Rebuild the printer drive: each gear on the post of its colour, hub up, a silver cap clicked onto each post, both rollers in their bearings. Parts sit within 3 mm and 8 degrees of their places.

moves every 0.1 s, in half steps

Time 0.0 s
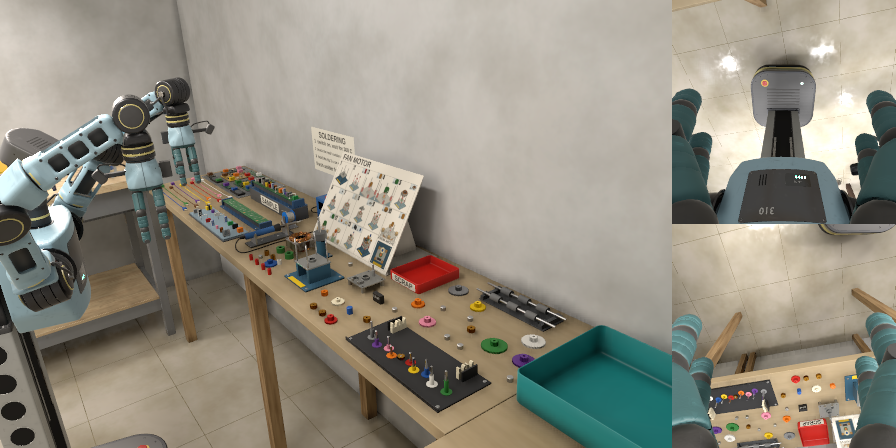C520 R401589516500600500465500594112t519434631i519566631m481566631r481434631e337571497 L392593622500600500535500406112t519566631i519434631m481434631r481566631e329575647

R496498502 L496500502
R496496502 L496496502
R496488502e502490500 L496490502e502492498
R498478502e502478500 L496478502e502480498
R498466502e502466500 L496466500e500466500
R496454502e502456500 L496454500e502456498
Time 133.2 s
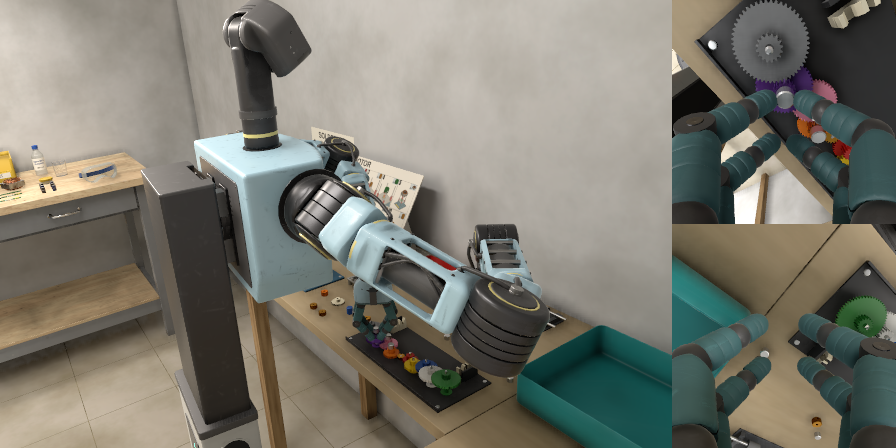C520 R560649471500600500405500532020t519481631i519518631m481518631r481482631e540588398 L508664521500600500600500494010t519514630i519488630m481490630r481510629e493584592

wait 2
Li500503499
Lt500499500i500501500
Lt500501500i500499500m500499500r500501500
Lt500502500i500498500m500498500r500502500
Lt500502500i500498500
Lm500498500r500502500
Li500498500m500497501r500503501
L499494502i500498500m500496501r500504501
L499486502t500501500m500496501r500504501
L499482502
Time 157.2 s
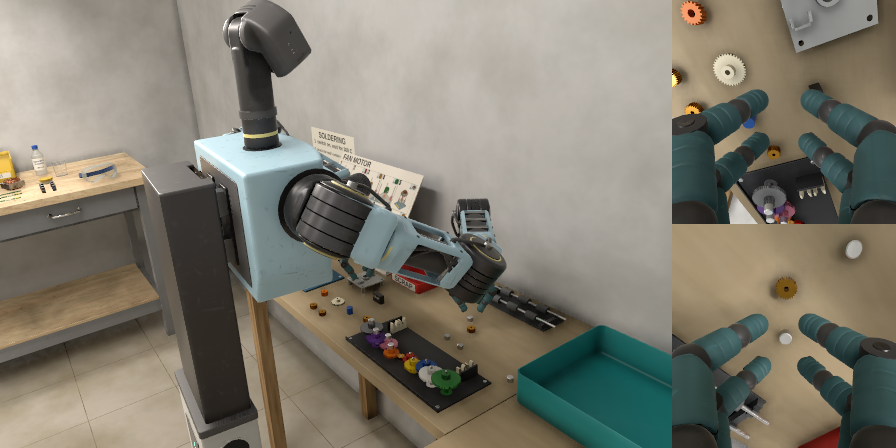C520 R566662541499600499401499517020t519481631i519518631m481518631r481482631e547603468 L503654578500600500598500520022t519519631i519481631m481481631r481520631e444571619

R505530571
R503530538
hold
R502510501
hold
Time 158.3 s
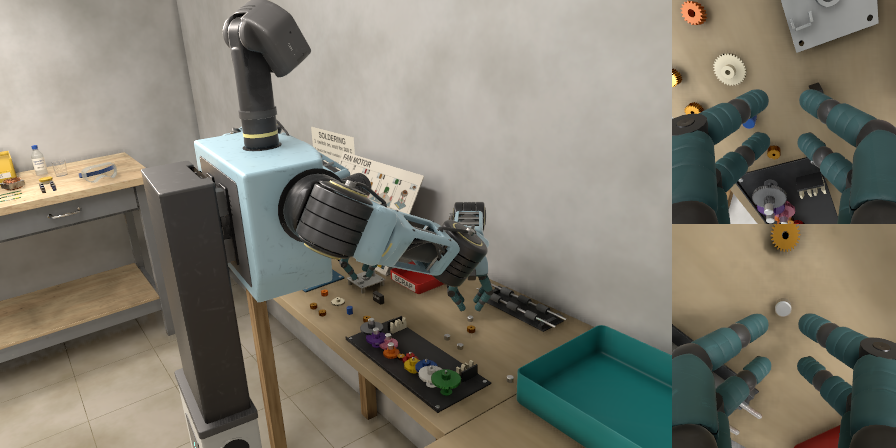C520 R567667551500600500401501515020t519481631i519518631m481518631r481482631e543601479 L503654578500600500598500521021t519518631i519481631m481481631r481519631e444571619

R499500494
hold
hold
R498512496
R499526494
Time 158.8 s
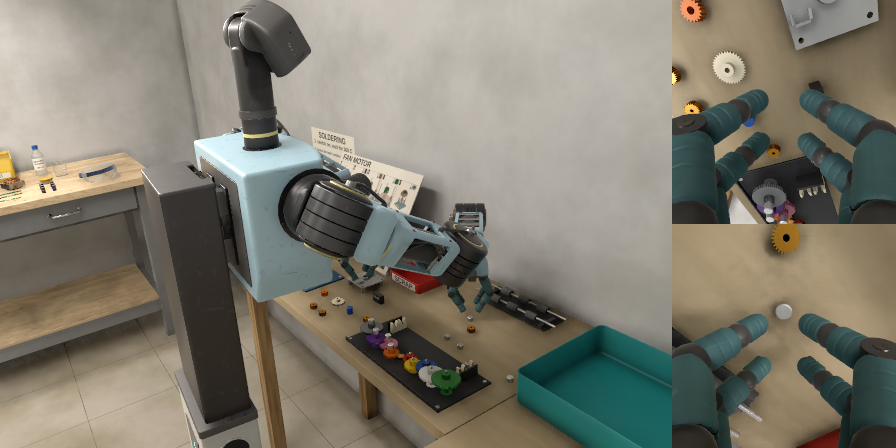C520 R567669551500600500401500515020t519481631i519518631m481518631r481482631e542601479 L503654578500600500598500520021t519518631i519481631m481481631r481519631e445571619

R499534494
R500532497
hold
R500510497
hold
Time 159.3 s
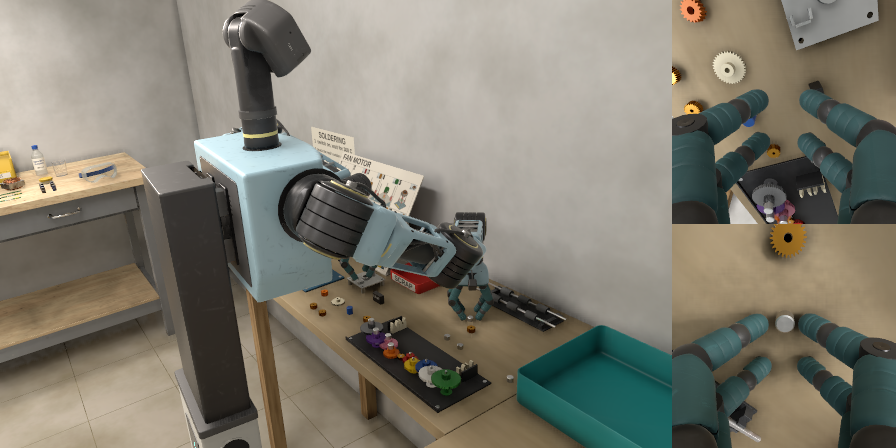C520 R567673551500600500401500515020t519481631i519518631m481518631r481482631e541602480 L503654578500600500598500520021t519518631i519481631m481481631r481519631e445571619

Rt500505500i500496500m500496500r500505500
hold
Rt500505500i500496500
Rt500501500i500499500m500499500r500503499
Rt500503499i500495499m500496499r500507498
hold
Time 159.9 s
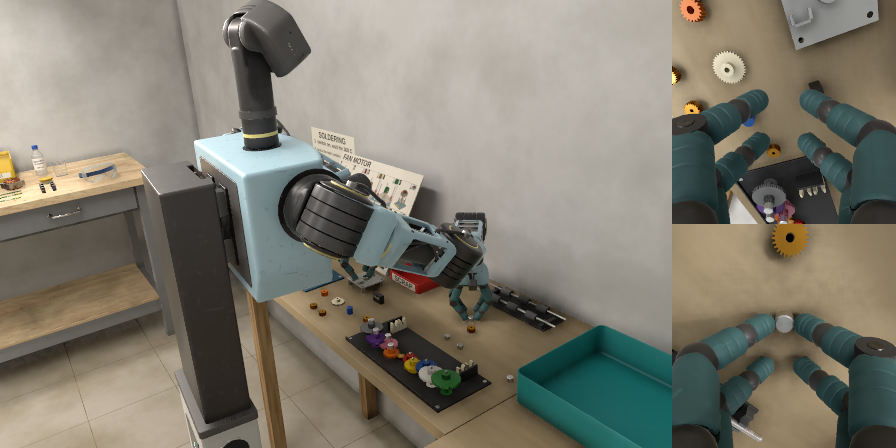C520 R567673551501600500401501515012t519486631i519514631m481514630r481485631e541602480 L503654578500600500598500520021t519518631i519481631m481481631r481519631e445571619

hold
Rt500503499m500498499r500503499
hold
R498500496m500499500
hold
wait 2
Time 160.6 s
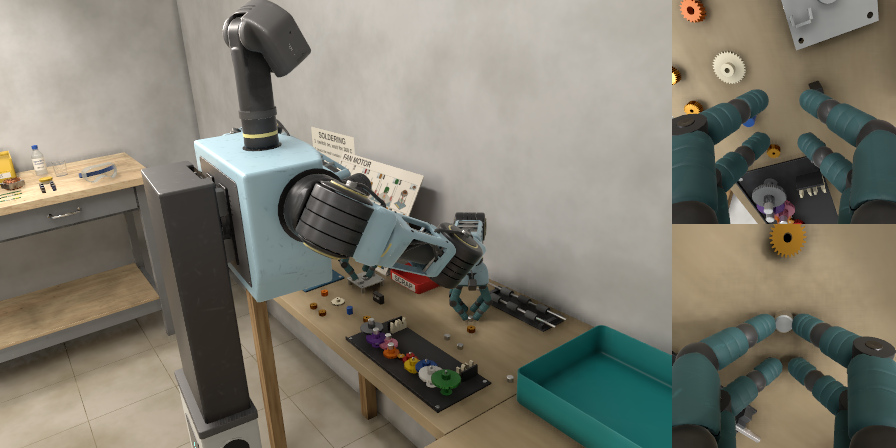C520 R567673551500600500401500515010t519487631i519513631m481511630r481491629e541602480 L503654578500600500598500520021t519518631i519481631m481481631r481519631e445571619

R498484496
R495466493
R477454477
R452456454
R428466430
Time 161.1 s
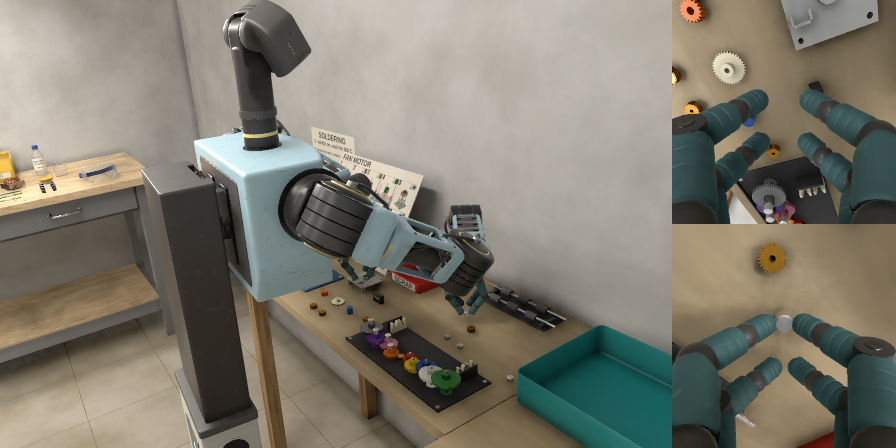C520 R563667547501600500401501515010t519487631i519514631m481511630r481491629e544603474 L503654578500600500598500520021t519518631i519481631m481481631r481519631e445571619

R410476414
R401482406
R398484404
R396486405t500503499i500495498m500499500
R398486407
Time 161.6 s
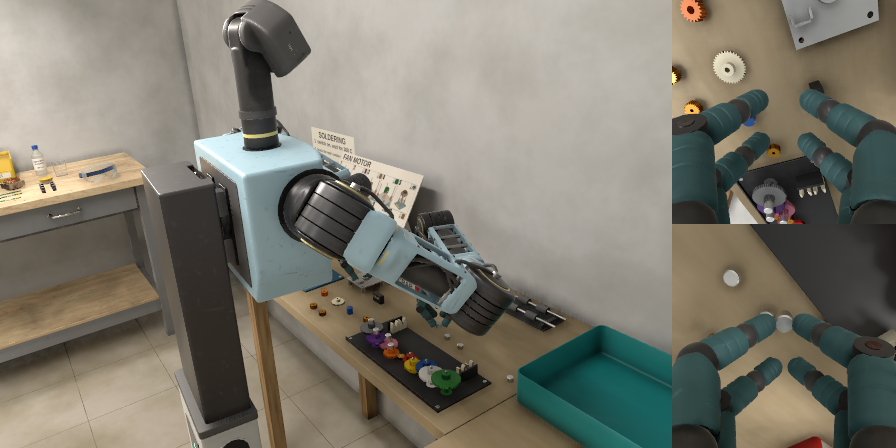C520 R545663530502600501401501515010t519487631i519514631m481511630r481491629e547610453 L503654578500600500598500521021t519518631i519481631m481481631r481519631e445571619

R402488408
R409488412498500503500
R426498432
R449508452
R470510474
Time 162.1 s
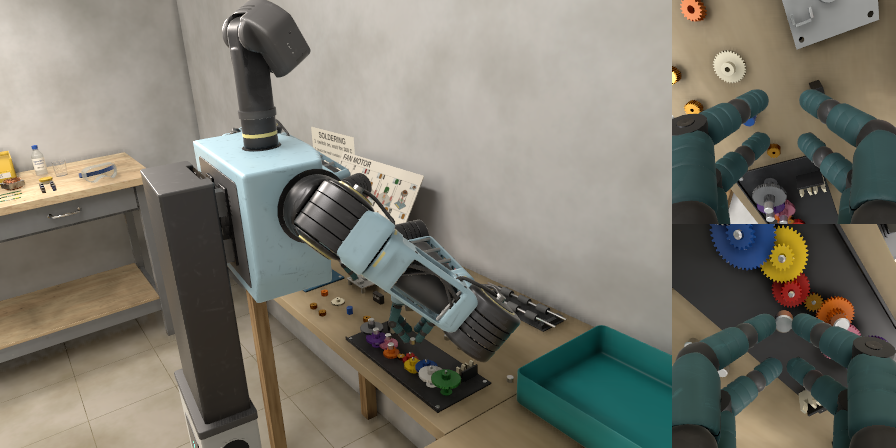C520 R528662515501600500401501515010t519487631i519513631m481510630r481491629e545613440 L503654578500600500598500520021t519518631i519481631m481481631r481519631e445571619

hold
hold
hold
hold
R499502489
R498506483
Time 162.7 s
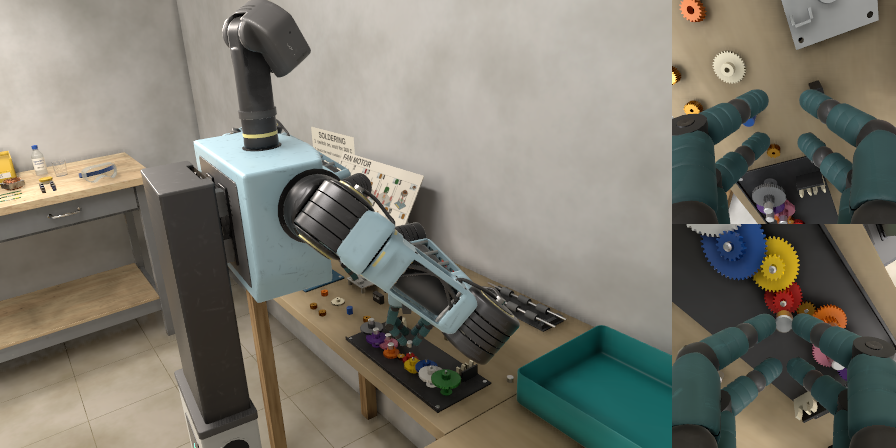C520 R526663513500600500401500515010t519487631i519513631m481510630r481491629e544613439 L503654578500600500598500520021t519518631i519481631m481481631r481519631e445571619

R498510483
R497512490
R498512496
R500512497
R498514499
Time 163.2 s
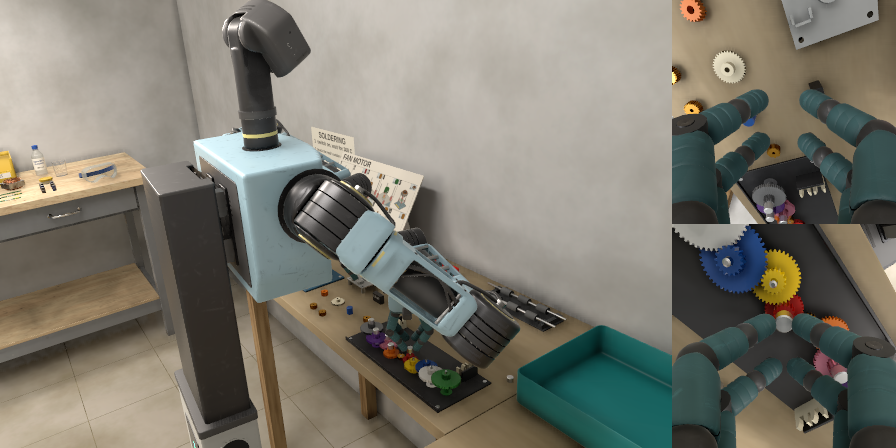C520 R526666511500600500401500515010t519487631i519513631m481510630r481491629e544614437 L503654578500600500598500520021t519518631i519481631m481481631r481519631e445571619

R498514499
hold
hold
R500500497
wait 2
Rt500501500i500498499
Rt500499500i500499500
Rt500498500i500502500m500502500r500498500
Rt500497500i500503500m500503500r500497500
